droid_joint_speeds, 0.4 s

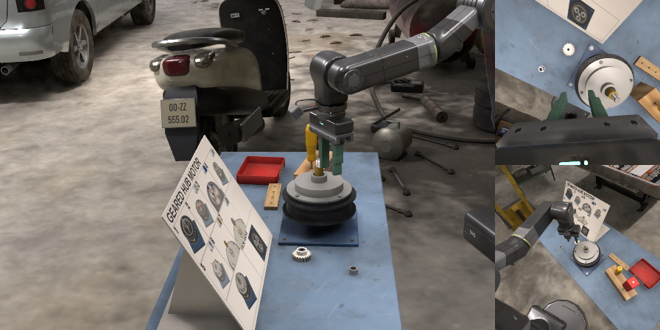R joints -5 32 67 0 80 -6, 599 -13 199, 0 0 -100, 20 -98 0, 40. Torso joints 412. Base. Camera 1152 1338 806, -24 -89 -38, -96 27 -4

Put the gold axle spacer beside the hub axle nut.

[0.31, 0.00, -0.11, 0.01, 0.12, 0.88, 0.64, 0.000, 0.000, 0.000, 0.000]
